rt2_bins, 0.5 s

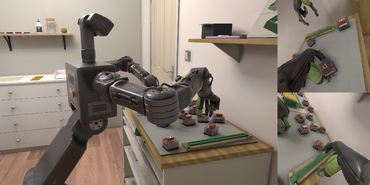R 422 -357 1000, 0 0 -100, 94 35 0, 66, tips 15 6 125, 24 87 125, 6 88 125, -10 40 66, -21 39 59. L 386 -93 908, 0 0 -100, -37 93 0, 63, tips 15 -8 124, 24 -86 126, 7 -86 125, -10 -40 66, -22 -39 60. Base. Camera -258 -1013 1339, 46 85 -24, 88 -48 -1

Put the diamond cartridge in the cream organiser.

0 128 128 128 128 128 128 79 128 128 128 128 128 128 128 128 128 128 128 128 128 128 128 128 128 124 128 128 130 122 128 121 128 128 134 127 128 135 128 128 128 128 128 128 128 128 128 128
